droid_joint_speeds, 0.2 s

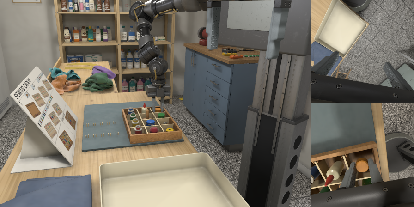R joints 50 77 -114 126 -35 -40 54, 191 -428 46, 0 0 -100, -91 41 0, 29. L joints 127 27 -119 98 -75 30 156, 538 245 446, 0 0 -100, 0 100 0, 110. Torso joints 877. Base. Camera 928 524 505, -57 -75 -34, -80 60 1

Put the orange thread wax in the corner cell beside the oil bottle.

[-0.10, -0.08, -0.01, -0.13, 0.15, 0.01, -0.09, 1.00, 0.00, 0.00, 0.00, 0.01, 0.00, 0.00, 0.00, 0.00, 0.000, 0.000, 0.000, 0.00]
